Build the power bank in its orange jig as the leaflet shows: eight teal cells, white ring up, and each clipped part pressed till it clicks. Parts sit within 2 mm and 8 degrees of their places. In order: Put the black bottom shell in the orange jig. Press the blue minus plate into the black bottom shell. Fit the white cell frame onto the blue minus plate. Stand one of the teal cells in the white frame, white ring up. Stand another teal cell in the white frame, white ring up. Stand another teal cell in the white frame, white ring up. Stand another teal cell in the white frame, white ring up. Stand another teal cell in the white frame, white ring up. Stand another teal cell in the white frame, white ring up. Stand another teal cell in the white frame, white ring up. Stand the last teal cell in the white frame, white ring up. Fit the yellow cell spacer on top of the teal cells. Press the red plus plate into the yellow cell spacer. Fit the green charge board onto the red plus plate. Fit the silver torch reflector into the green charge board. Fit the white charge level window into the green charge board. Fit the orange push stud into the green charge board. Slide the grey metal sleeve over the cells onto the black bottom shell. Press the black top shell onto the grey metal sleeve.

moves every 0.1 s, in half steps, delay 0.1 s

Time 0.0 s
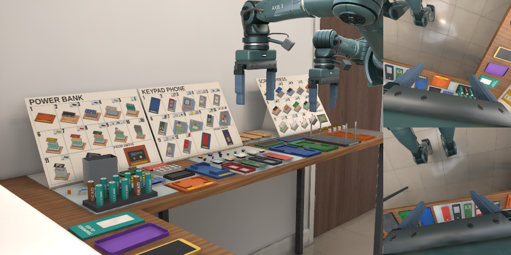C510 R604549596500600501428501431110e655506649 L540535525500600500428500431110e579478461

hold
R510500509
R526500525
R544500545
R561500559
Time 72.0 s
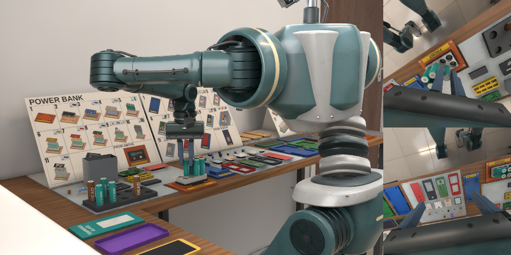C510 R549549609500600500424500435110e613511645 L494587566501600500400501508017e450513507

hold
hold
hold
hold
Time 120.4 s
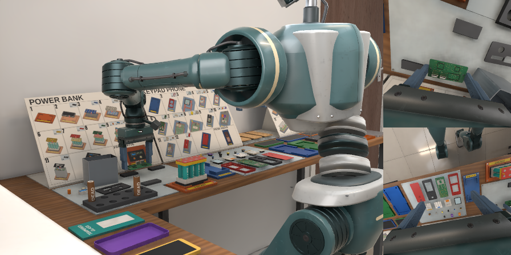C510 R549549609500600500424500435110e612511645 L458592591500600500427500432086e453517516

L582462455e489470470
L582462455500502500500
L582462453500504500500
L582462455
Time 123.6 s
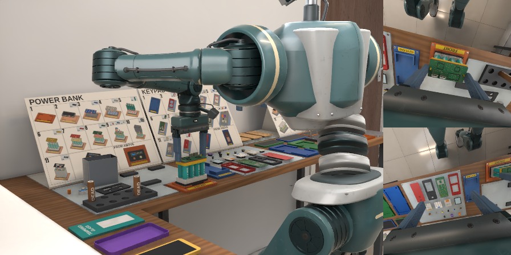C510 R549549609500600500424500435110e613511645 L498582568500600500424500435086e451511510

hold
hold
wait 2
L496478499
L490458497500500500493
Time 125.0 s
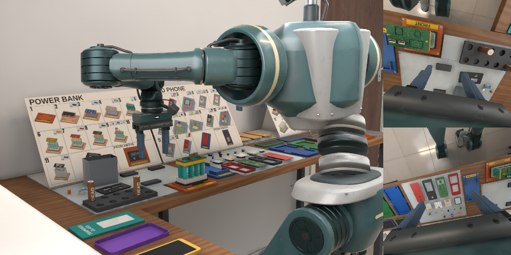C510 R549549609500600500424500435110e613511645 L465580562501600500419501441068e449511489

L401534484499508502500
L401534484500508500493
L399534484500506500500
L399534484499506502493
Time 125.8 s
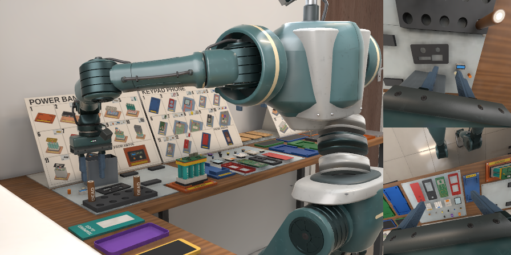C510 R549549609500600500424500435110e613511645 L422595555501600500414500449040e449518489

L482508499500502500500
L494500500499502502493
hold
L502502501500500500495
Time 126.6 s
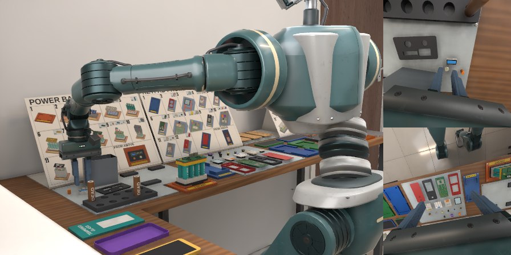C510 R549549609500600500424500435110e612512645 L418597555501600500413500450021e449518490

L504518501
L502520501
L500518500
L500512500
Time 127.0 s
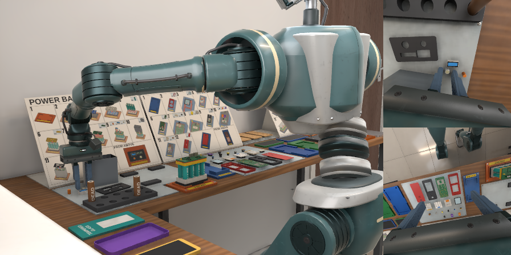C510 R549549609500600500424500435110e612512645 L419601555501600500413500450021e449520491

hold
hold
L500500500500500500479
hold
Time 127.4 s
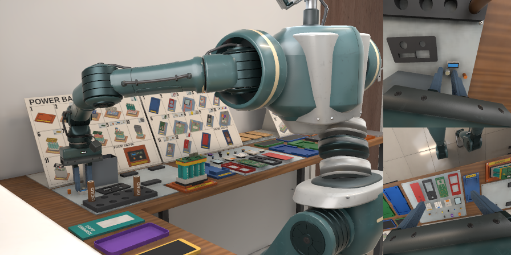C510 R549549609500600500424500435110e612512645 L419601555501600500413500450018e449520491

hold
hold
hold
hold
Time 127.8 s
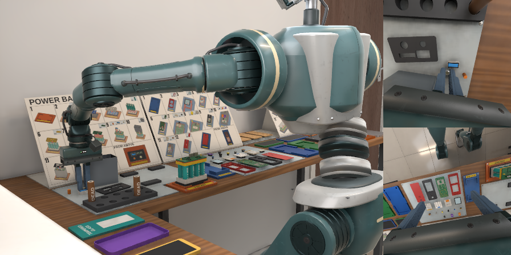C510 R549549609500600500424500435110e612512645 L419601555501600500413501450010e449520491

hold
hold
L504480499
L512458501
L540450506500498500500
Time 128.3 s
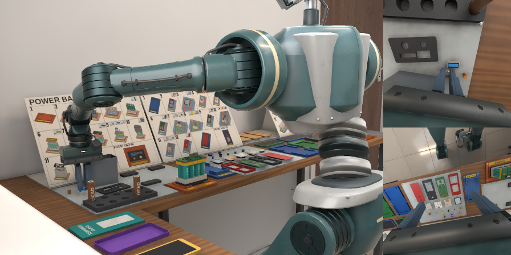C510 R549549609500600500424500435110e612512645 L420598555500600500413500450011e449518489

L569458512500496500500
L589464515500494500500e501476482
L601468516500492500500
L605468517501494498500
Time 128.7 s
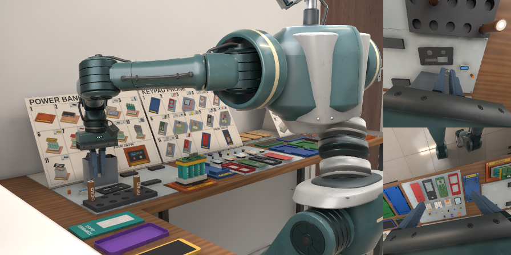C510 R549549609500600500424500435110e612512645 L436588558500600500415500447011e449513486

L605468517499494498500
L605468517499494498500
L605468517501494498500
L605468517500494500500e498484531
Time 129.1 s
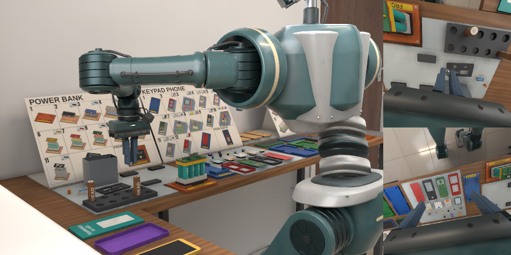C510 R549549609500600500424500435110e612512645 L459581561500600500418500443011e449512488

L605470517500494500500e501480546
L605476517501494498500
L605480517501494498500
L601486518501494498500
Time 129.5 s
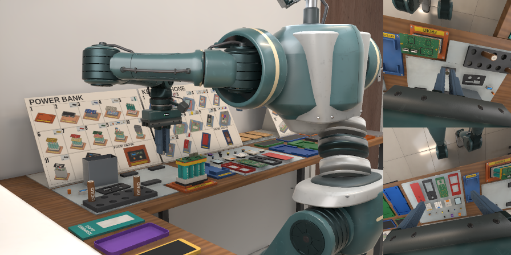C510 R549549609500600500424500435110e612512645 L483575565500600500421500439011e449508500

L593496516498494499500
L572500510498494499500
L548500506
L524500504e504494517
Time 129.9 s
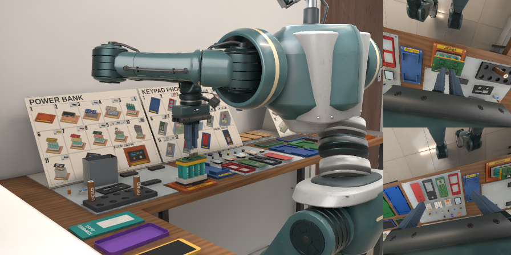C510 R549549609500600500424500435110e612512645 L501574568500600499423499436011e452508513

L508502502
hold
hold
hold
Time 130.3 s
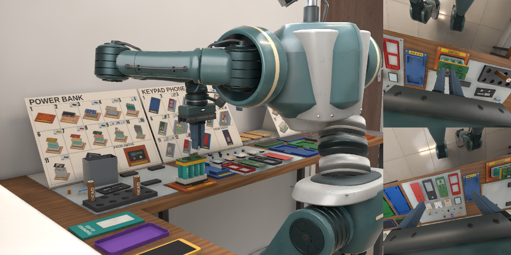C510 R549549609500600500424500435110e612511645 L503574568500600500423500436011e452508514

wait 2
L500506500
L500514500
L499520502
L499520502
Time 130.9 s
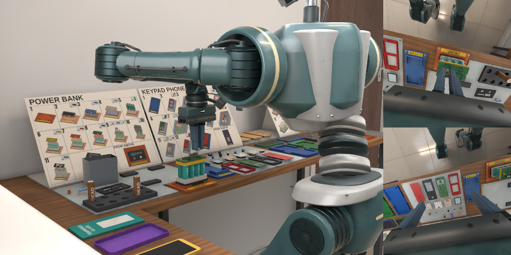C510 R549549609500600500424500435110e612511645 L503577568500600500423500436011e452509514

L500518500
L500514500
L500510500
L500510500
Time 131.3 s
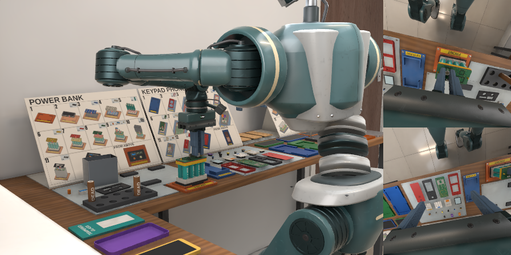C510 R549549609500600500424500435110e612511645 L503580568500600500423500436011e452511514

L500512500
L500516500
hold
hold
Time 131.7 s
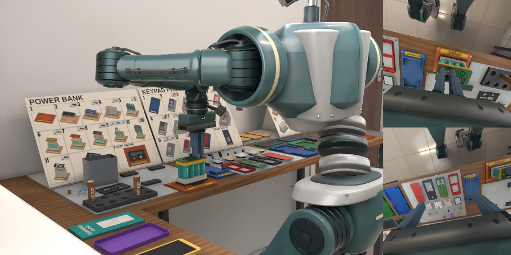C510 R549549609500600500424500435110e612511645 L503580568500600500423500436011e452511514

L500508500
L500502500
L500496500
L500490500
hold
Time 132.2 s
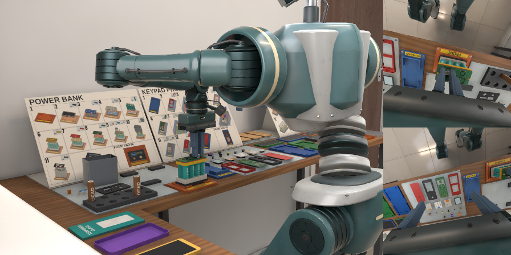C510 R549549609500600500424500435110e612511645 L503580568500600500423500436011e452511514

hold
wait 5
L500502500
L501506498
L501508498
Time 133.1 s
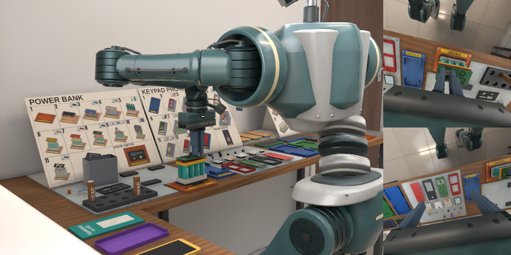C510 R549549609500600500424500435110e612511645 L503579568500600500423500436011e452511514

L500506500
hold
hold
hold
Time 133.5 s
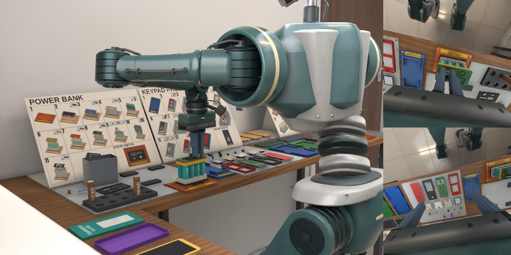C510 R549549609500600500424500435110e612511645 L503580568500600500423500436011e452511514

L500502500500500500510
L500502500500500500507
hold
hold
hold
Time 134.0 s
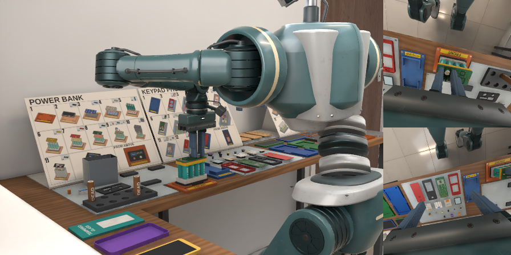C510 R549549609500600500424500435110e612511645 L503580568500600500423500436018e452511514

hold
L494480498500502500500
L483464495500506500500
L463472490500518500500
L443488487500530500500
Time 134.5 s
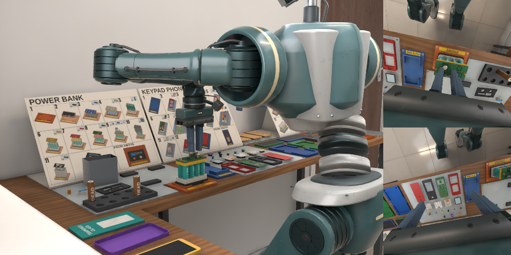C510 R549549609500600500424500435110e612511645 L499575567500600500419500441018e451509509

L432496484500536500500
L430502484500538500500
L428508483500538500500
L428512483500538500503e498498452
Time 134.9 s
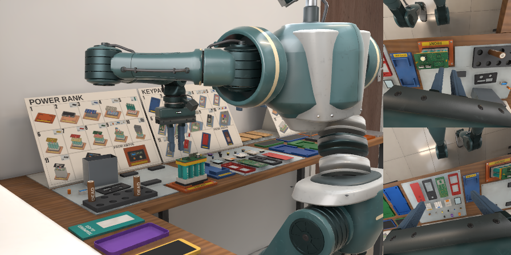C510 R549549609500600500424500435110e612511645 L483575564501600500406501466018e449509497

L430516484500538500500
L431518486499538502500
L432522484499538502500
L432524484500538500500
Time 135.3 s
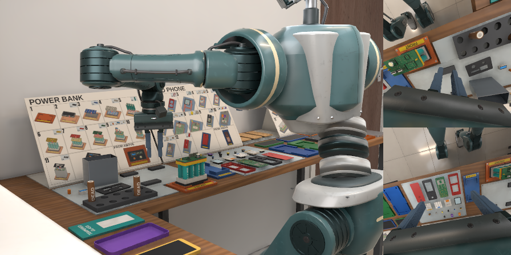C510 R549549609500600500424500435110e612512645 L467580560501600500400501495021e449510488

L432526484500538500500
L432526484499538502500
L432524484499538502500
L432524484500538500503
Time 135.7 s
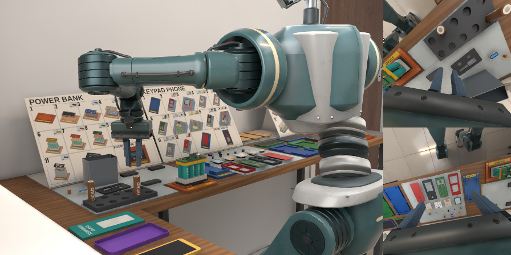C510 R549549609500600500424500435110e612512645 L452585557501600499403501524021e449513483

L432524484500538500500e501500490
L432524484501538502500
L431524486501538502500
L432526484500538500500
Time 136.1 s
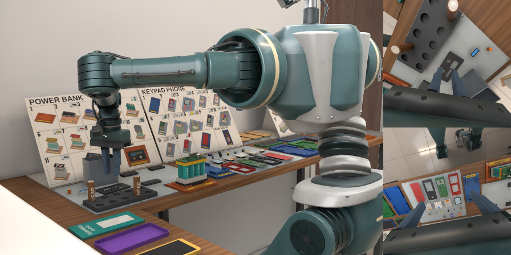C510 R549549609500600500424500435110e612512645 L437591553500600500414500551024e450514482

L432524484500538500500
L434522485499536502500
L445518490499530502500
L461514492500522500500
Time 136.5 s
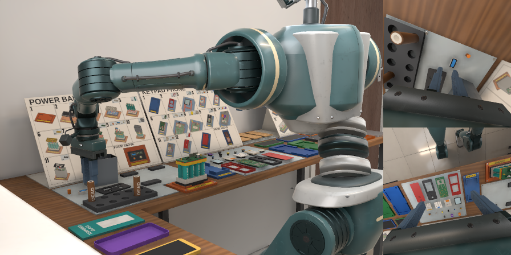C510 R549549609500600500424500435110e612512645 L423596550501600499430501572024e450517484

L479506494500512500500
hold
L500500500
hold
hold
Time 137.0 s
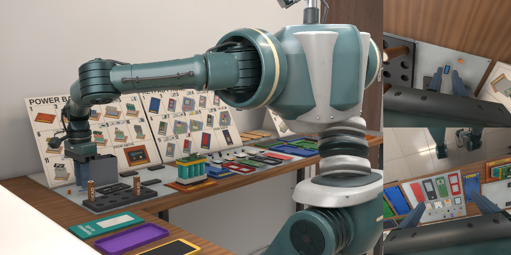C510 R549549609500600500424500435110e612512645 L420597549501600499434501575024e449517485

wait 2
L502510501500502500500
L502518501
L500520500
L499516502
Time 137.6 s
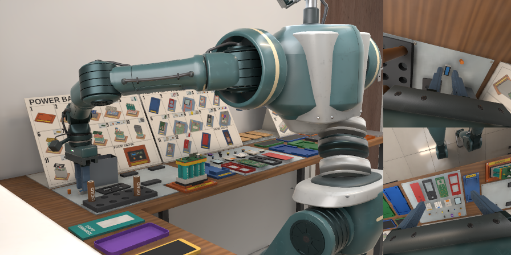C510 R549549609500600500424500435110e612512645 L420600549501600499435501576024e450518485

hold
L500502500
L501500498502500501477
hold
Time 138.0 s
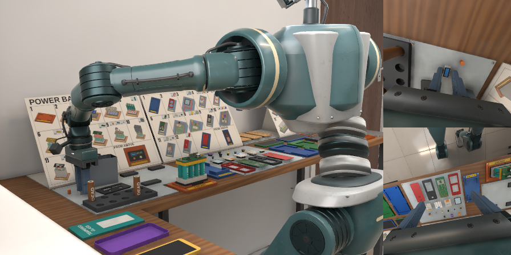C510 R549549609500600500424500435110e612512645 L420601549500600500435500576018e450519485

hold
hold
hold
hold
L510480503
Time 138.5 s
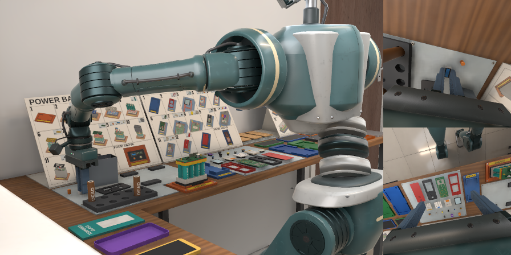C510 R549549609500600500424500435110e612512645 L420601549500600500435500576013e450519485

L523460506e498476493
L551456511
L578462518
L593466522
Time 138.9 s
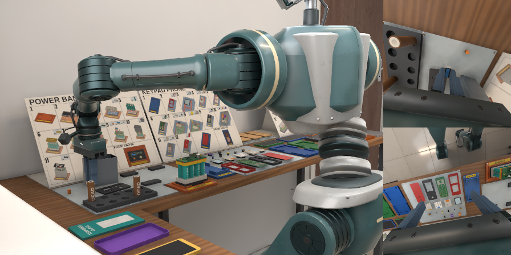C510 R549549609500600500424500435110e612512645 L434591553500600500435500576013e450514482

L599466524
L602464522
L603464525
L603464525498502499500e497482528
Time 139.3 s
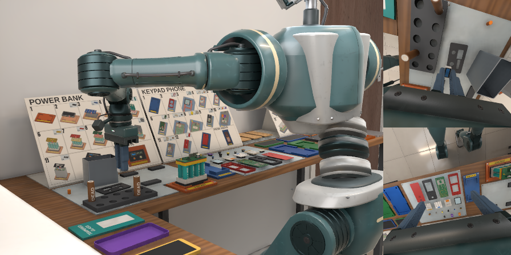C510 R549549609500600500424500435110e612512645 L456583558500600500435500576013e449512483

L601464524e497480536
L601464524e497484543
L602468522e498488547
L597476523501500498500e500488554
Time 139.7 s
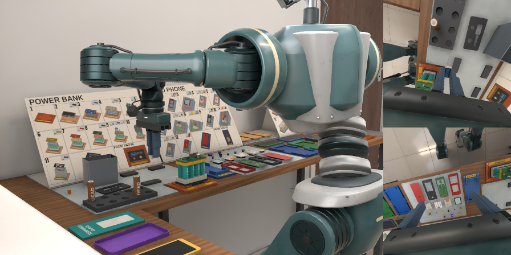C510 R549549609500600500424500435110e612511645 L479576563500600500435500576013e449508493

L591484522e505492561
L572492517e504494549
L547498510
L523500506
